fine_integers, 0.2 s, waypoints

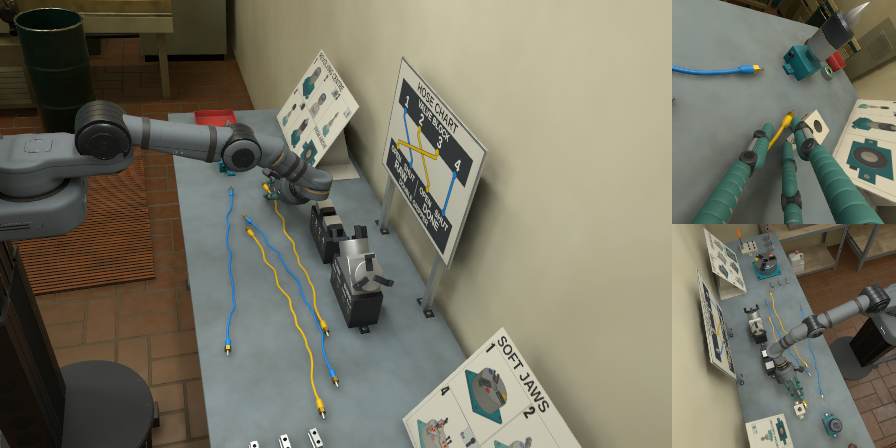R 637 244 25, -20 77 -60, -16 58 80, 34. Base. Camera 325 -1077 1025, 29 72 -63, 95 -29 11
63674,24432,2485,3560,-26937,-13485,3441,0,0,0

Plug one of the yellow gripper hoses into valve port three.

63152,24299,2485,3104,-27123,-13576,3035,-3,2,0
